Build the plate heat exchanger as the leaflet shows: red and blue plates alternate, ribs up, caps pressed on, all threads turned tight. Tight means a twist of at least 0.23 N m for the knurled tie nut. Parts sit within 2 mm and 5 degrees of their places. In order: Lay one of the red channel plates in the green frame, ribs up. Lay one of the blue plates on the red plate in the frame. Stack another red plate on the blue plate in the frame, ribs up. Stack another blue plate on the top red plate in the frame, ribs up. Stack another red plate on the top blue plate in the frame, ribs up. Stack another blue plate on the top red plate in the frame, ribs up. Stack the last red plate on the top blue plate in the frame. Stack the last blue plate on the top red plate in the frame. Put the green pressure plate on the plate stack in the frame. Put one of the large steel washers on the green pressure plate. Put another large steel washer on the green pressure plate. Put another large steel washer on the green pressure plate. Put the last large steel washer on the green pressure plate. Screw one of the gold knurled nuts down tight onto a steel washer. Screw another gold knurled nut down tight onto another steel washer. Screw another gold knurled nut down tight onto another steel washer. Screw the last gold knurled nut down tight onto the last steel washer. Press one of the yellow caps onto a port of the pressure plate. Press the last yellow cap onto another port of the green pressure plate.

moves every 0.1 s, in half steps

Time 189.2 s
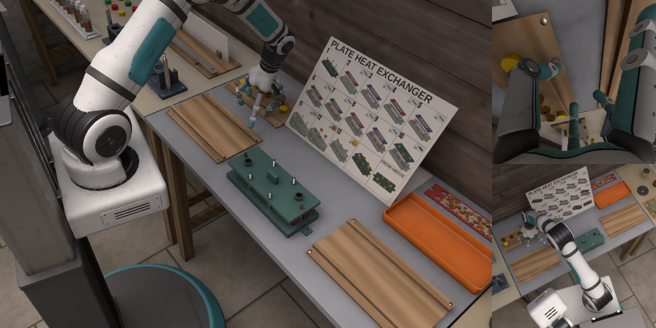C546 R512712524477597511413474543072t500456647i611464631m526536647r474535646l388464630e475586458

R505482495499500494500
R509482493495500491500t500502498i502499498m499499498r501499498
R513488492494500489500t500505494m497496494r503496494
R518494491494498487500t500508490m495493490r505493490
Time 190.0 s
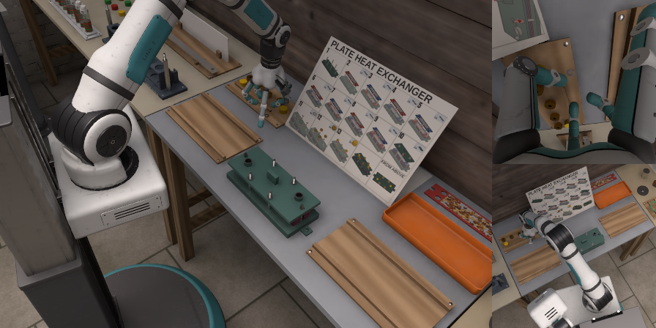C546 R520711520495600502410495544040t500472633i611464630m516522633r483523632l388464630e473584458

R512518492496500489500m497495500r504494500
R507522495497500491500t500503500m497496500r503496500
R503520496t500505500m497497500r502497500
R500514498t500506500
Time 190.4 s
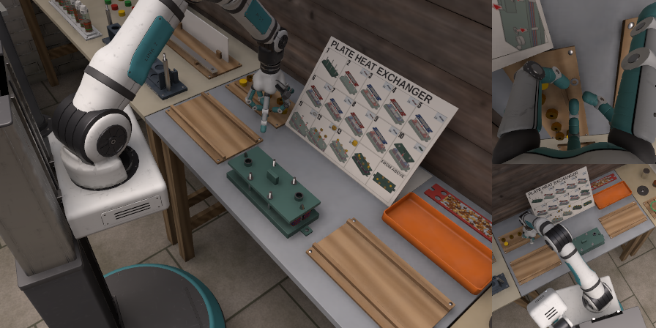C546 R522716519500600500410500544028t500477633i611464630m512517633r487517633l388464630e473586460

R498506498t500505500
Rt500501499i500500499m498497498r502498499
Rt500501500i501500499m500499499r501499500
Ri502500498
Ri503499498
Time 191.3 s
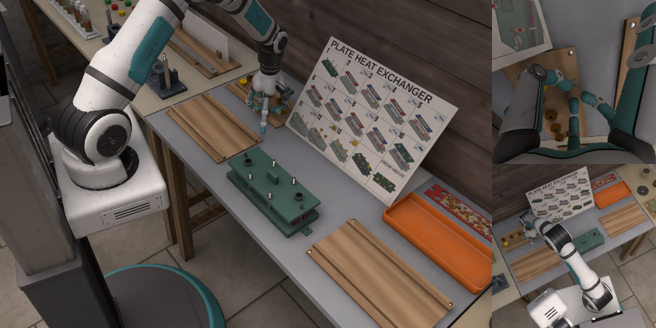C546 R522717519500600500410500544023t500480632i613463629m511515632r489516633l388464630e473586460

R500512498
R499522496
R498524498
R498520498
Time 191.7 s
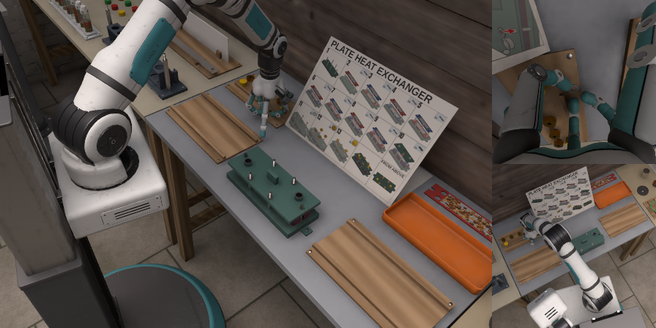C546 R522721519500600500410500544023t500480632i613463628m511515632r489516633l388464630e474589461

R498512498
hold
Rt500501500m499499500r501499500
Rt500505500m497496500r503496500
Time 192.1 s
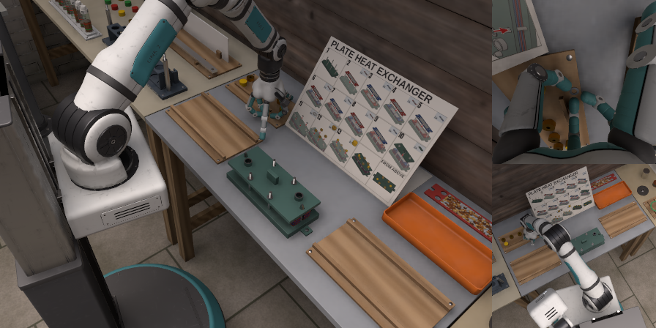C546 R522723519500600500410500544022t500481632i613463628m511515632r489515632l388464630e475589462

hold
Rt500504500m497496500r503496500
Rt500504500m497496500r503496500
Rt500504500m497496500
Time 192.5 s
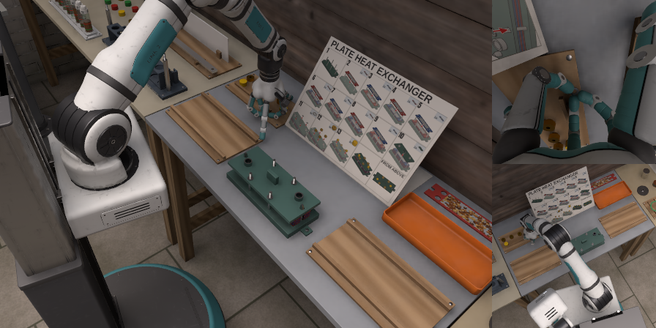C546 R522723519500600500410500544010t500486632i613463628m508510632r493510632l388464630e475589462

Rt500504500r502496500
Rt500501499i499500501m499500499r500499499
Rt500502498i496501504m498498498r501498498l501501501
Rt500502497i494502505l504501503
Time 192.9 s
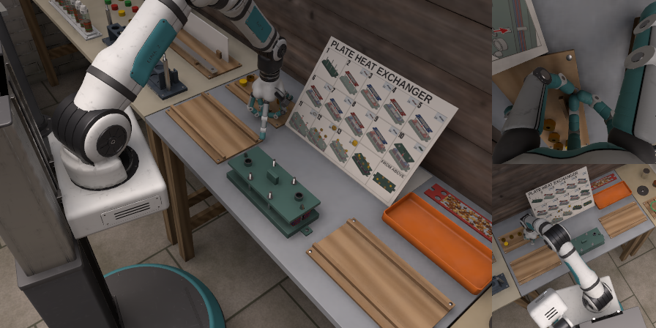C546 R522723519500600500410500544010t500487633i612464630m508510633r493510633l389464631e475589462

Ri494502505l505502504
Ri495502504l504501503
Ri494502505l502501502
hold
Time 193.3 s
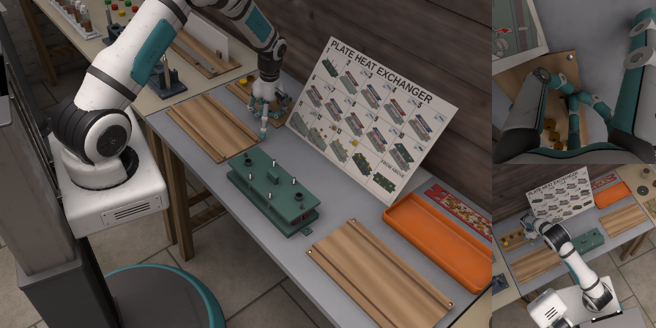C546 R522722519501600500410500544010t500487632i607465634m507510633r493510633l394466635e475589462

hold
R498482498
R498462498
R499440496
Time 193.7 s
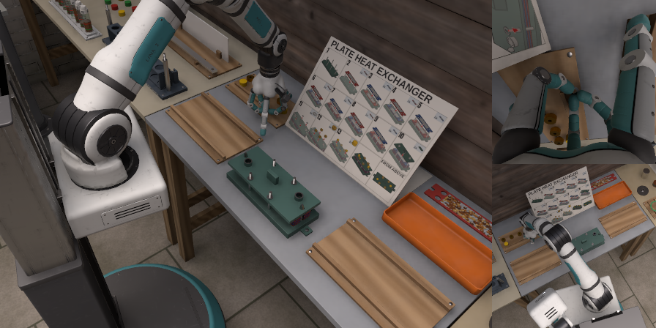C546 R522719519500600500410500544010t500487632i603466637m507510633r493510633l394466636e474587461

R499426494
R501426482500498500500
R502432466500496500500
R503444448500496500500
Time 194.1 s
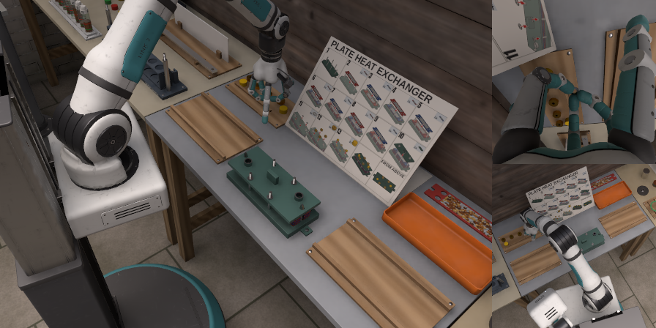C546 R522702514501600501409500542010t500487632i603467638m507510633r493510633l395466636e469578454

R501456433500496502500
R502466417500494502500
R502474401500492500500
R504482393498492500500
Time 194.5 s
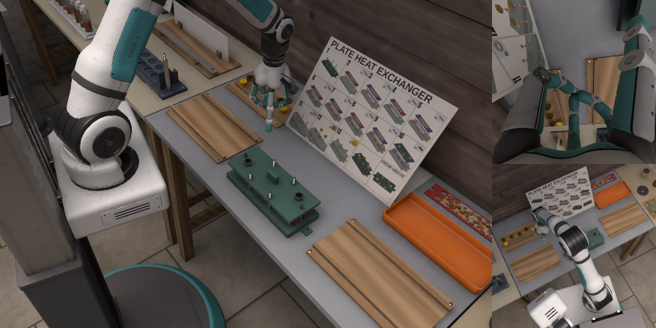C546 R522695495500600501407500538010t500487632i603467638m507510633r493510633l395466636e466569442

R504490391498492500500
R504496391500492500500
R502498391500492500500
R502498391498492500500
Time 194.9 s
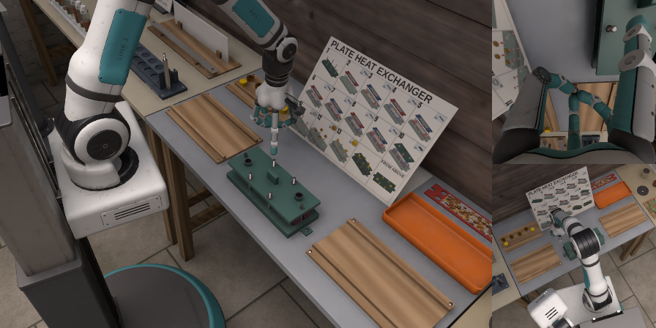C546 R523695471500600501405500532010t500487632i603467638m507510633r493510633l395466636e463562430

R502500391498490500500
R503508397498492500500
R503516409498494500500
R502526441498496500500
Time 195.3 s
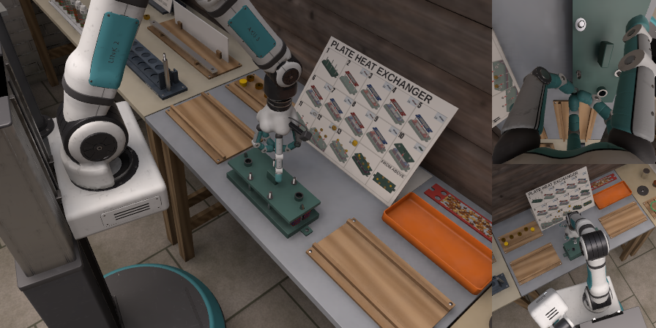C546 R524697451500600501404500527010t500487632i603467638m507510633r493510633l395466636e461560421

R499530471
R500520490
R499506496500500500500
hold
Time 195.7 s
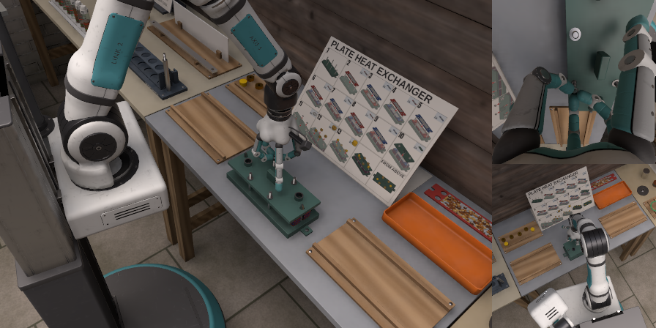C546 R524701449500600500403500526010t500487632i603467638m507510633r493510633l395466636e464561421

hold
R500502498t500502499i499501501m499497497r502498498l501500501
R500508498
R498508498
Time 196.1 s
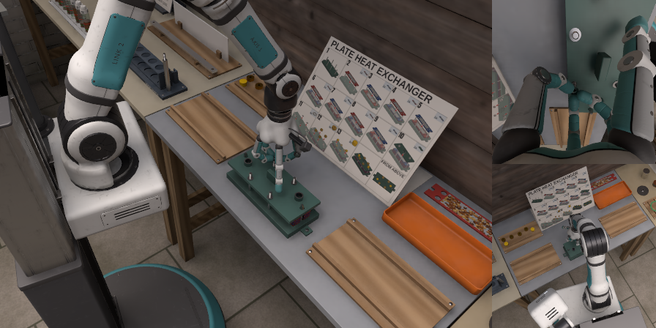C546 R524703449500600500403500526010t500486633i602467638m508510632r493510632l396466637e465561422

R498506500
R498504498i501499499m498498499
Rm498499499r501500500
Rt500502499i502499498l499500499
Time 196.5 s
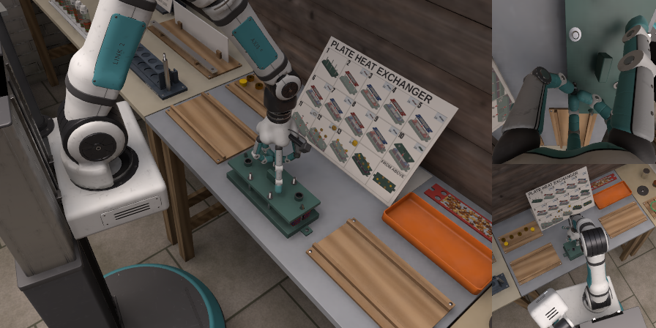C546 R524703449500600500403500526009t500486633i602467638m508509632r493509632l396466637e465562422

Ri501500499r501500500
R498500498t500503498i499500500
R498496498i497501502l502501501
R498492498i496501503l504501502
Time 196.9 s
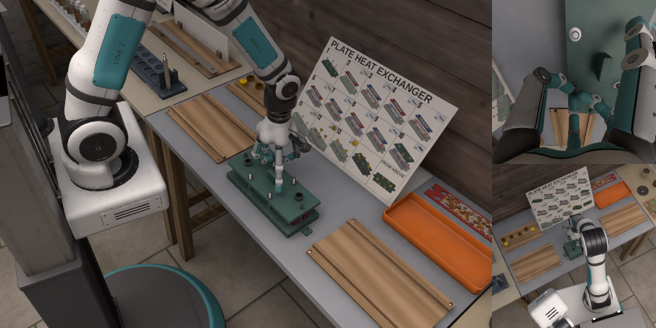C546 R524703449500600500403500526009t500487633i601467638m508510632r493510632l397467637e465561422

Ri496501503r501499499l504501503
R496496497l505501503
R496500497i499500500
R498502498
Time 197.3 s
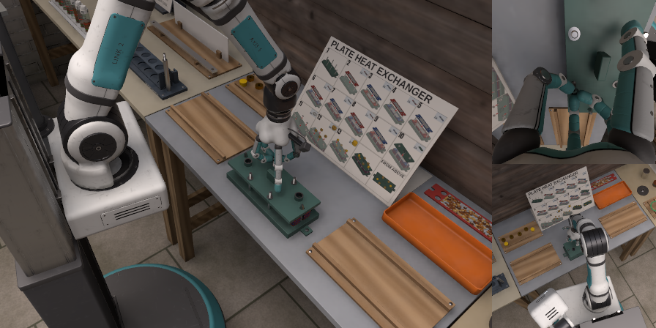C546 R524703449500600500403500526009t500487633i598468641m508510632r493510632l402468640e465561422

R498504498
Ri499500500
R498500498
hold
hold
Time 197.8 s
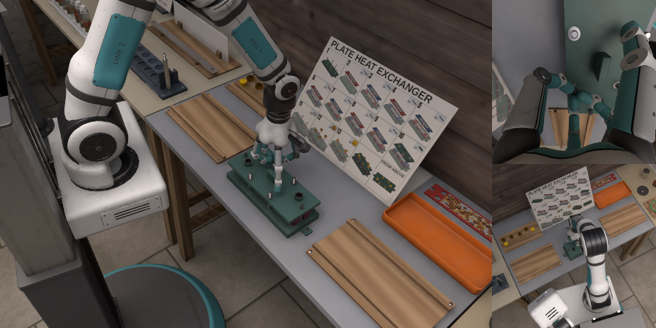C546 R524703449500600500403500526009t500487633i597468641m508510632r493510632l403468641e465561422

R499504496
R499510496
R500516498
R500516498
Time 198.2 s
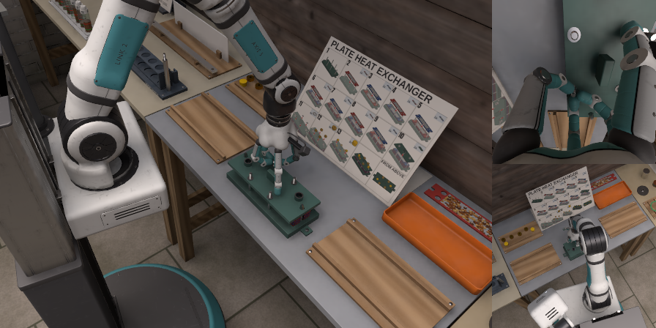C546 R524706449500600500403500526009t500487632i597468640m507510632r493510632l403468641e467562423

R498508498t500501500m499500500r500499500
Rt500499500m500501500r500501500
Rm501501500r499501500
Rt500498500m501501500
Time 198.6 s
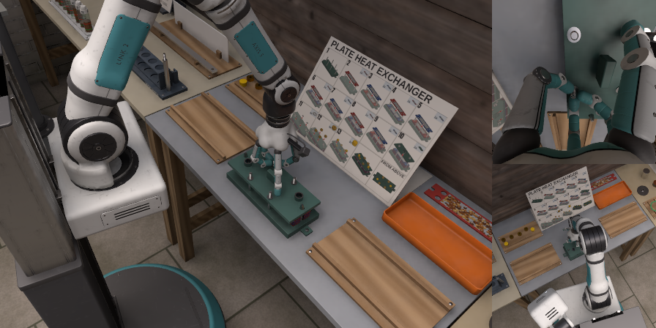C546 R524707449500600500403500526011t500486632i598468640m508511632r492511632l403468641e468563423

Rt500498500m501501500r499502500
Rt500496500m502503500r498503500
Rm502503500r498503500
hold
Ri499501501
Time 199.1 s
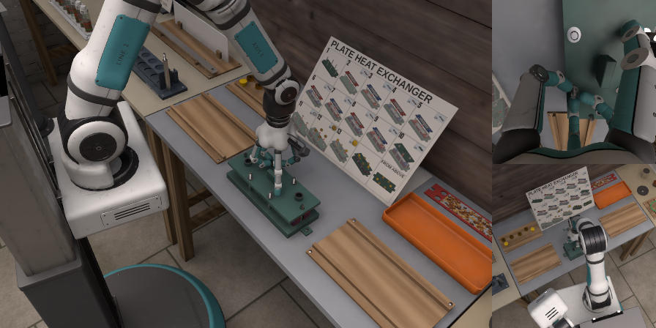C546 R524707449500600499403500526019t500482633i598468640m510514632r490514632l403468641e468563423

hold
hold
R498486498
R498470498
R498450498i503499498l496499498
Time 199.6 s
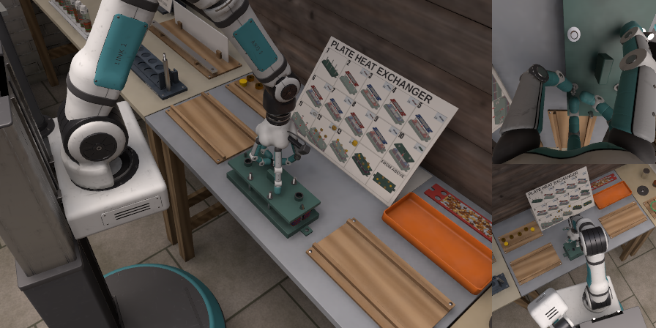C546 R524704449500600500403500526019t500482633i597468641m510514632r490514632l403468641e465562422

R500440498i510497494l491497494
R500448498i511497492m500501500l489497492
R500462498i511497492l490497492
R500480498l493498494
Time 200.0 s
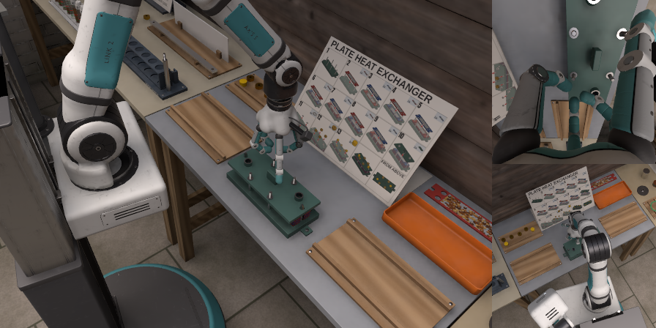C546 R524693449500600500403500526019t500482632i607465635m510514632r490514632l392465634e458558419

Rl495498496
R498498498i504499496
Ri503499497
Ri502499498m501500501r499501501
Rt500491507i499500501m506507507r494507507l504501503
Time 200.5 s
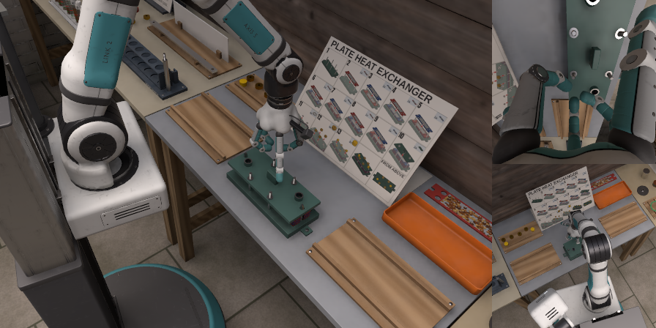C546 R524692449500600500403500526020t500482632i610464632m510515632r490514632l387463629e458558419

Rt500471515i490503507m518525516r481525516l512504509
Rt500444516i481506513m533545516r467545516l521507514
Rt500441508i478507513m534547508r466547508l522508513
Ri484505509m525534500r475535500l517506509
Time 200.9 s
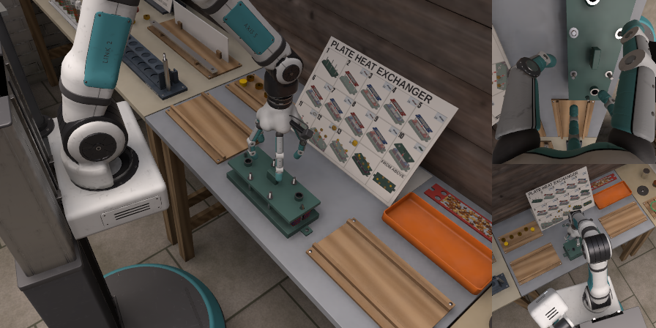C546 R524692449500600500403500526095t500443650i599468640m532544650r467544650l402468640e458558419

Rt500478496m515520496r486520496
hold
hold
Rm501502499
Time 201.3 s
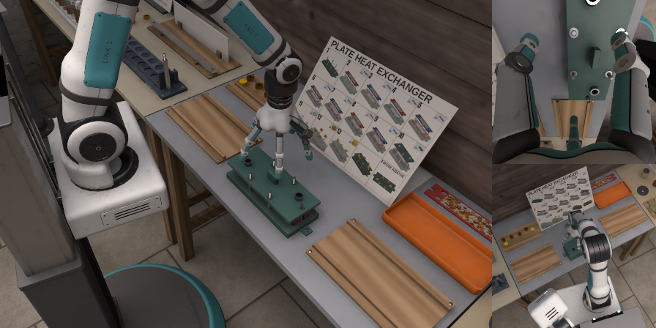C546 R524692449500600500403500526158t500411647i586472647m553572647r448572647l414472646e458558419

Ri499500500
R500496498t500505500i498501500m499499500r500499500l503501501
R500484498t500508500i495502500m497496500r502497500l506502501
R498466498t500511500i492503500m495493500r505494500l509503501
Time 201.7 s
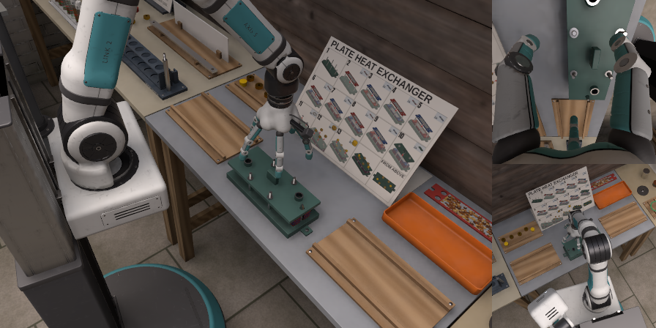C546 R524691449500600500403500526158t500415647i584473647m552571647r448571647l417473647e457558418

R498442498t500510500i490503500m494492500r506492500l510503500
R498424498t500508500i490503499m494492499r506492499l510503499
R498412498t500506499i490503499m494492499r506492499l510503499
R498406498t500504500i490503500m494491500r506492500l510503500
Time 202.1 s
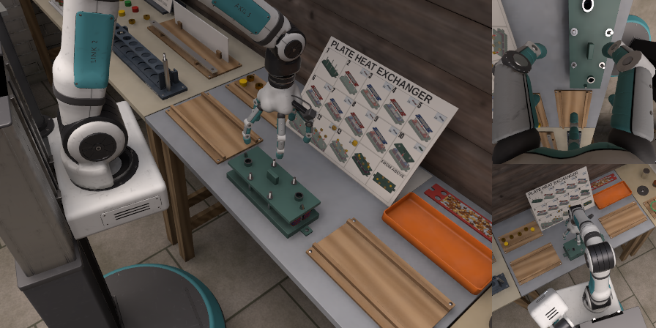C546 R524676449500600500403500526133t500426647i571477647m544561647r456561647l430477647e447554414

R498410498t500504500i490503500m494491500r506492500l510503500
R500418500t500506500i490503500m493491500r506491500l511503500
R502434512t500507500i489504500m493491500r506491500l511504500
R504452527500504502500t500508500i489504500m493491500r506491500l511504500
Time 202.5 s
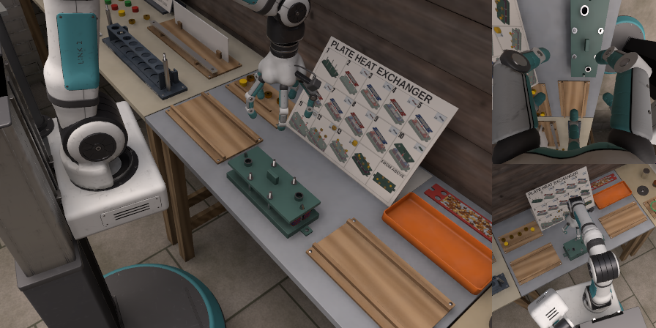C546 R524658450501600500403500526112t500432647i559481647m537550646r463551647l442481647e439553411

R507472554500510502500t500508500i489504500m493490500r507491500l511504500
R509486579500514500500t500508500i489504500m493490500r507491500l511504500
R509494591500514500500t500508500i489503500m493490500r507490500l511504500
R509496593500514500500t500508500i488503500m493491500r507490500l512504500
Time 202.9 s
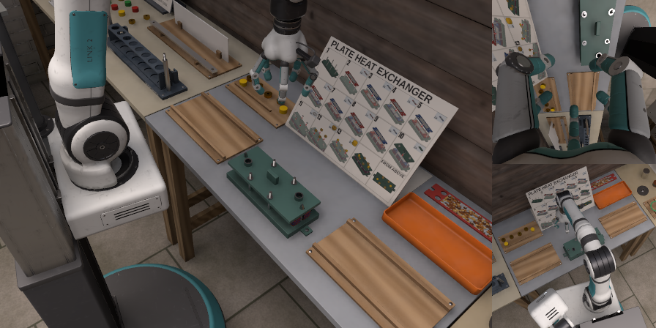C546 R526654466500600499406500535089t500442647i547485647m529539647r471541647l454485647e445554416

R511498593502516500500t500510500i488504500m493490500r507490500l512503500
R511500591502516500500t500511500i488504500m493490500r507490500l512503500
R509500591502516500500t500511500i489504500m493490500r507490500l511503500
R509498591502516498500t500511500i490503500m493491500r507490500l505502500
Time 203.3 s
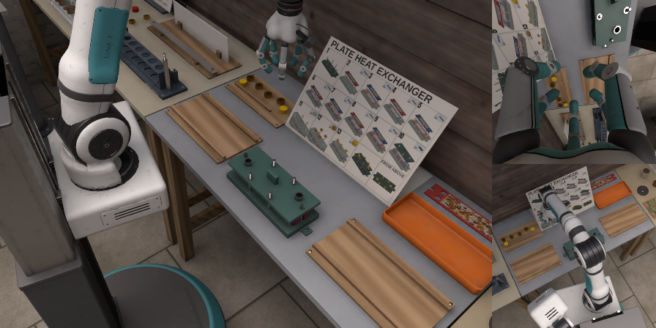C546 R528654487500600499411500546062t500454647i533489647m521528647r479529647l468489647e454558426

R509496591502516498500t500511500i494502500m497496500r504495500l505502500
R509498591502516500500t500512500i496501500m497497500r503496500l504502500
R511498593502514500500t500511500
R511498593502514500500t500502499i494502498m496495498r504494498l506502498
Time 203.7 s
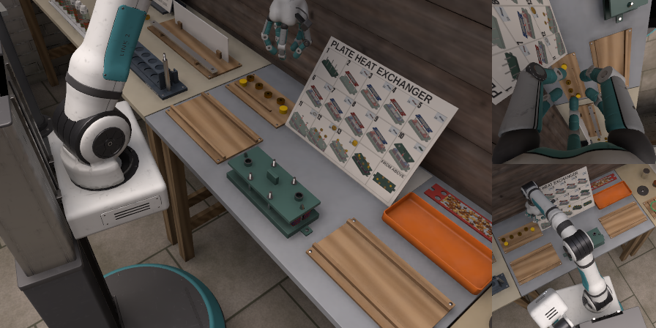C546 R531654508500600500417500556043t500468647i527491647m517523647r483523647l473491647e461565438

R509500591502516500500t500501500i499500500m500499500r501499500l501500500
R509506591502516498500t500502500
R508516585500514498500t500504499i498501499m499498499r502498499l503501499
R508528572500512500500t500501500i501500500m501501500r499501500l499500500
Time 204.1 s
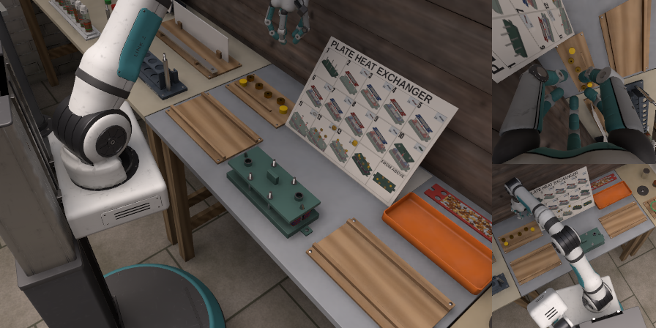C546 R533656528500600499425501566039t500471646i525492647m516521646r485521647l475492646e468576452

R506546548502508500500t500501500i500500499m499500500r500500499l500500499
R502560523i502499501m501502501r499502501l498499501
R499574506502502498500
R498586498
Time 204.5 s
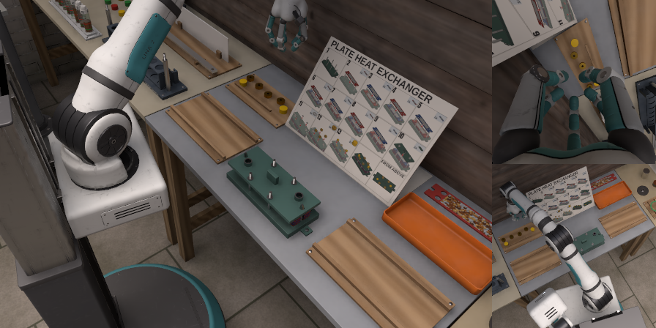C546 R534669536500600500427500569039t500472646i526491647m516522647r484522647l474492647e471583458

R499592496
R501594496
R500594498
R498592498
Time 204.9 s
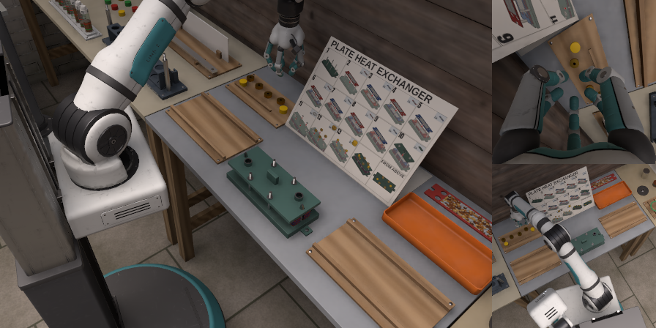C546 R534688536500600500427500569039t500472646i526491647m516522647r484522647l474491647e474589462

R496588497
R498578498
R501558496
R501538496
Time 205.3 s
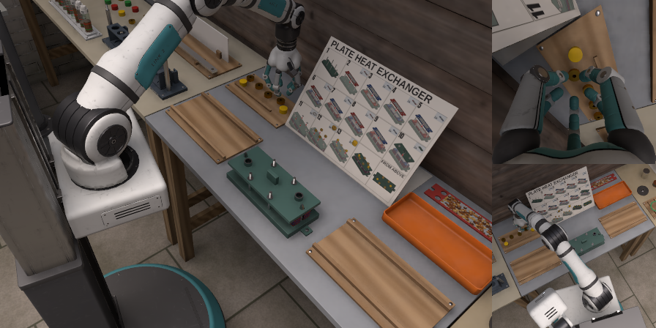C546 R534708536500600500427500569039t500472646i526491647m516522647r484522647l474491647e477596466

R498518498
hold
hold
hold
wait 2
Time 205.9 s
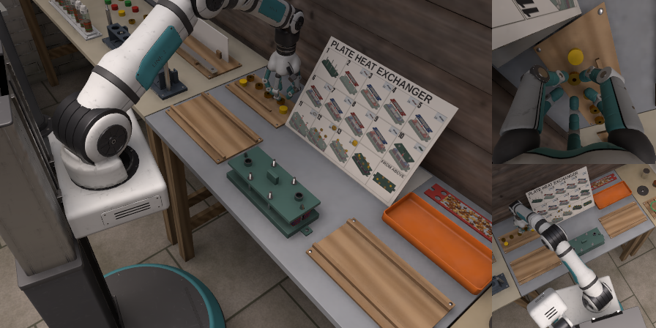C546 R534710536500600500427500569039t500472646i526491647m516522647r484522647l474491647e478598466

R498506498
R499516496
R500524498
R500526498
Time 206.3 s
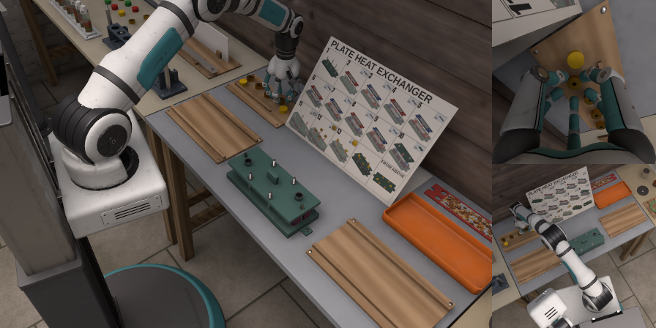C546 R534715536500600500427500569039t500472646i526491647m516522647r484522647l474491647e478600467

R498520498
R498514498
R498506498
hold
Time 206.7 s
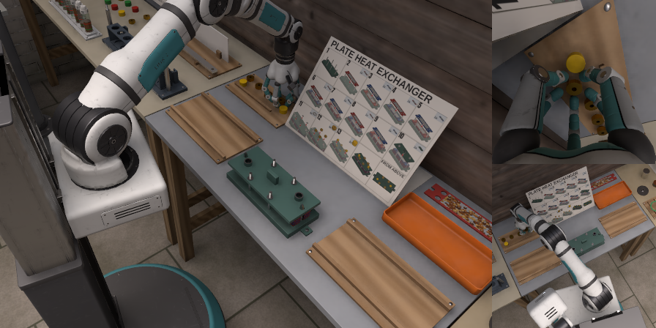C546 R534718536500600500427500569039t500472646i526491647m516522647r484522647l474491647e479602468

Rt500501501i498501500m499498500r501497500l502501500
Rt500504501i495502500m497496500r503495500l505502500
Rt500505500i495502500l505502500
Rt500506500i494502500m497495500r504495500l506502500
Rt500506500i494502500m497495500r504495500l506502500
